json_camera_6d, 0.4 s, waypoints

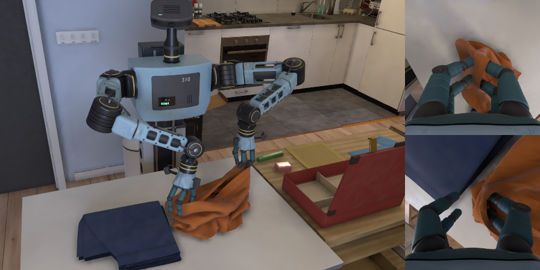R -79 253 1253, -21 96 17, 44 -7 89, 46, tips 18 -30 131, 19 33 130, -19 32 131, -19 -29 131. L 159 114 1428, -4 88 47, 36 45 -81, 0, tips 19 8 128, 19 -3 127, -19 -5 128, -19 7 129. Base. Camera 1677, 4 -88 -47
{"right": {"position": [-0.079, 0.253, 1.253], "rotation": [-0.872, -0.263, 0.414, 0.444, -0.065, 0.894], "gripper": 0.046, "thumb": [0.018, -0.030, 0.131], "index": [0.019, 0.033, 0.130], "middle": [-0.019, 0.032, 0.131], "ring": [-0.019, -0.029, 0.131]}, "left": {"position": [0.159, 0.114, 1.428], "rotation": [0.931, -0.135, 0.340, 0.363, 0.452, -0.815], "gripper": 0.000, "thumb": [0.019, 0.008, 0.128], "index": [0.019, -0.003, 0.127], "middle": [-0.019, -0.005, 0.128], "ring": [-0.019, 0.007, 0.129]}, "base": [0.000, 0.000, 0.000]}

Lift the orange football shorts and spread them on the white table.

{"right": {"position": [-0.071, 0.194, 1.248], "rotation": [-0.813, -0.290, 0.505, 0.552, -0.106, 0.827], "gripper": 0.046, "thumb": [0.018, -0.032, 0.131], "index": [0.019, 0.032, 0.131], "middle": [-0.019, 0.032, 0.131], "ring": [-0.019, -0.032, 0.131]}, "left": {"position": [0.159, 0.114, 1.428], "rotation": [0.931, -0.135, 0.340, 0.363, 0.453, -0.814], "gripper": 0.000, "thumb": [0.018, -0.014, 0.115], "index": [0.019, 0.027, 0.103], "middle": [-0.019, 0.027, 0.103], "ring": [-0.019, -0.027, 0.103]}, "base": [0.000, 0.000, 0.000]}
